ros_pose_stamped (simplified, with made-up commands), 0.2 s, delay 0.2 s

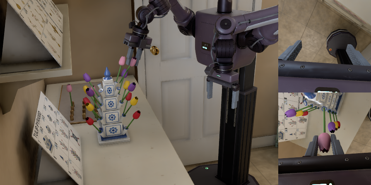R 602 -28 400, 29 -12 -95, -95 8 -29, 30. L 445 335 297, 0 0 -100, 0 -100 0, 110. Base. Camera 1383 1105 852, -53 -75 -40, -80 60 -5
right_pose: {position: {x: 0.6017, y: -0.0279, z: 0.4002}, orientation: {x: -0.665, y: 0.730, z: -0.141, w: 0.067}}
right_gripper: {position: 0.0295}
left_pose: {position: {x: 0.4446, y: 0.3354, z: 0.2975}, orientation: {x: 1.000, y: 0.000, z: -0.001, w: 0.001}}
left_gripper: {position: 0.1100}
base: {forward: 0.0000, left: 0.0000, turn_left: 0.000}

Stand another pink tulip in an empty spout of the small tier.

right_pose: {position: {x: 0.6081, y: -0.0270, z: 0.3809}, orientation: {x: -0.666, y: 0.729, z: -0.139, w: 0.075}}
right_gripper: {position: 0.0265}
left_pose: {position: {x: 0.4447, y: 0.3355, z: 0.2974}, orientation: {x: 1.000, y: 0.000, z: -0.001, w: 0.000}}
base: {forward: 0.0000, left: 0.0001, turn_left: 0.000}
